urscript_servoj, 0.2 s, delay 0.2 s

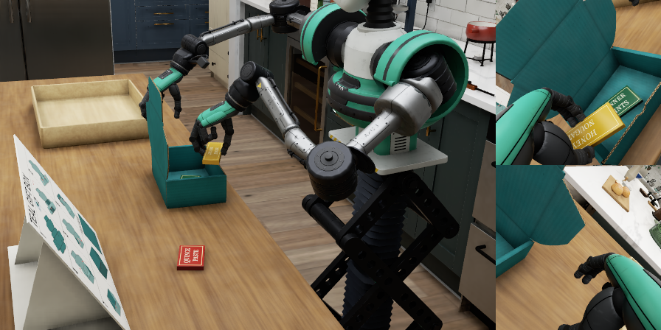R joints 26 94 -31 111 81 -42 14, 470 -400 975, 2 0 -100, 98 18 2, 69, tips 15 5 124, 24 89 125, 6 89 125, -10 40 66, -22 39 60. L joints 59 18 -65 116 32 -93 53, 415 -72 987, 0 0 -100, -91 41 0, 34, tips 17 -22 124, 24 -71 125, 7 -70 125, -10 -43 56, -22 -42 51. Torso joints 295. Base. Camera 821 1313 1552, -31 -87 -39, -94 33 2
servoj([0.4457, 1.6445, -0.5495, 1.9455, 1.4182, -0.7306, 0.2441]) # right
rq_move(71) # right
set_thumb([0.015, 0.005, 0.124]) # right
set_index([0.024, 0.089, 0.125]) # right
set_middle([0.006, 0.089, 0.125]) # right
set_ring([-0.010, 0.040, 0.066]) # right
set_little([-0.022, 0.039, 0.060]) # right
servoj([1.0332, 0.3159, -1.1340, 2.0282, 0.5567, -1.6259, 0.9278]) # left
rq_move(165) # left
set_thumb([0.017, -0.022, 0.124]) # left
set_index([0.024, -0.071, 0.125]) # left
set_middle([0.007, -0.070, 0.125]) # left
set_ring([-0.010, -0.043, 0.056]) # left
set_little([-0.022, -0.042, 0.051]) # left
set_torso([0.295])
set_base([0.000, 0.000, 0.0000])

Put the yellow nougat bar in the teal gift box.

servoj([0.4454, 1.6447, -0.5499, 1.9468, 1.4179, -0.7300, 0.2458]) # right
rq_move(70) # right
set_middle([0.006, 0.088, 0.125]) # right
set_little([-0.021, 0.039, 0.060]) # right
servoj([1.0588, 0.1575, -1.1782, 1.9249, 0.4854, -1.6920, 1.0190]) # left
rq_move(205) # left
set_thumb([0.020, -0.056, 0.113]) # left
set_index([0.022, -0.053, 0.120]) # left
set_middle([0.006, -0.054, 0.120]) # left
set_ring([-0.010, -0.044, 0.055]) # left
set_base([0.000, 0.000, -0.0001])
